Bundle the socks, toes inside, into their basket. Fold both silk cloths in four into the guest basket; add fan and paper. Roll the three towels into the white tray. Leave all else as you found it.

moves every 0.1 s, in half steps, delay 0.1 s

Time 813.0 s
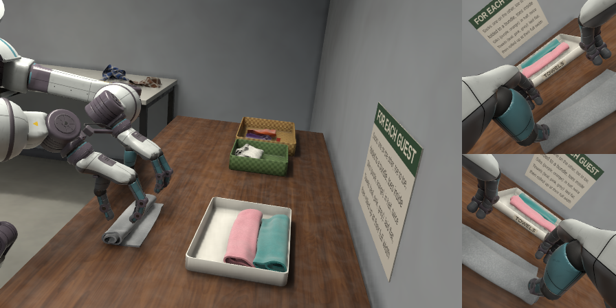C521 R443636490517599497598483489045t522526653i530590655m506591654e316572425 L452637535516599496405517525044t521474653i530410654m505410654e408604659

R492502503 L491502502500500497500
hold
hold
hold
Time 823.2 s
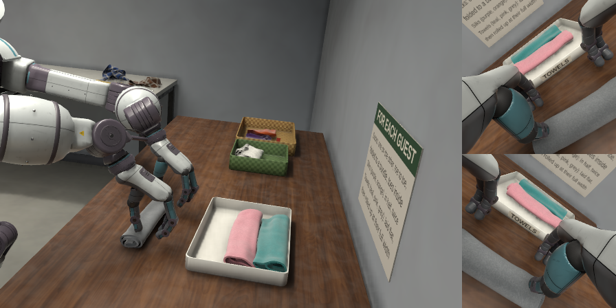C521 R463641487498600501599502489041t521527653i530589655m506589655e337566436 L472641532498600500403498525040t521472654i530412655m506412655e410600647

R488478504499498496500m500506500 L488478501499502496500m500493500
R479486509499496496500 L477486503499504496500
R473490513499494496500 L470490503499506496500
R471488512499494496500 L470490503499506496500
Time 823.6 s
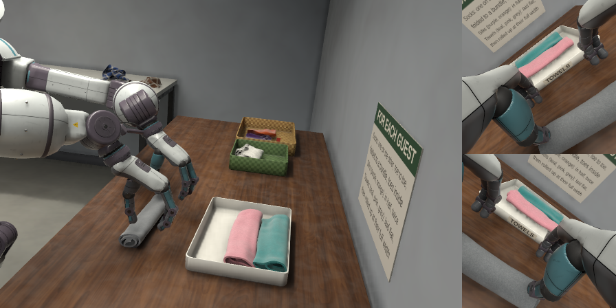C521 R460637488501600499600499491056t521520653i530596655m506596655e333565433 L468637532501600500404501527055t521480654i530404655m506404655e410600650

R470496513500494497500 L470498503499506496500
R470506510500494497500 L468506502500506497500e498502517
R470514510500494497500 L467512500502506499500e498504517
R472512509499494498500 L470510500502506499500e498504514
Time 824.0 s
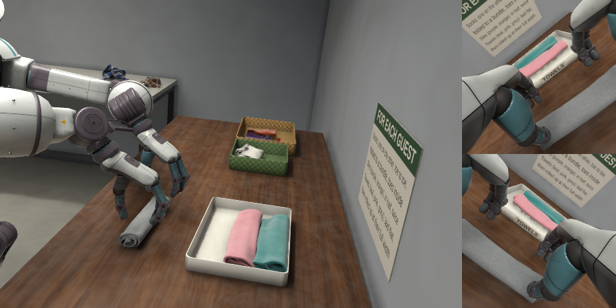C521 R454636491504600499600496495056t521520653i530596655m506596655e328567431 L462637532504600499405504531056t521480654i530404655m506404655e410600653

R480508507500496500500 L480510500500504500500
hold
hold
hold
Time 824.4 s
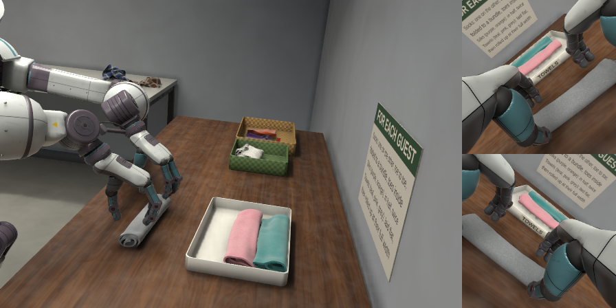C521 R451638492505600499600495497056t521520653i530596655m506596655e327567430 L459638532505600499406505533056t521480654i530404655m506404655e409601654

R502512499 L500510500
R500522500e504502502 L501522502
R501530502e503502500 L503530500
R503528500 L503530500
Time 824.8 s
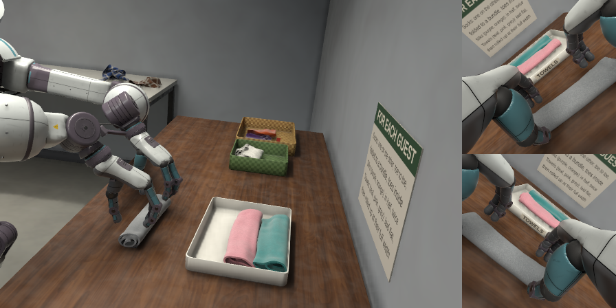C521 R451640492505600499600495497056t521520653i530596655m506596655e327568430 L459641532505600499406505533056t521480654i530404655m506404655e409602655

R503536500 L503534500
R500540500 L500540500
R500528500 L500528500
hold
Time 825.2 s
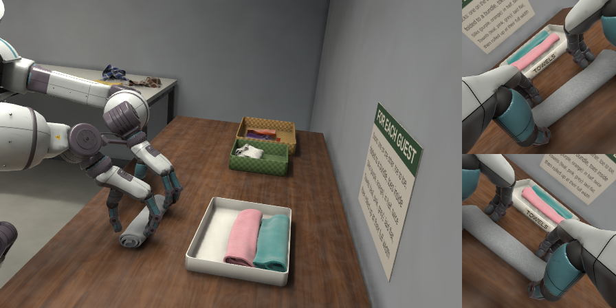C521 R452647492504600499600496497056t521520653i530596655m506596655e328570430 L459648533504600499406504533056t521480654i530404655m506404655e408606655

hold
L498500501
hold
R500502500
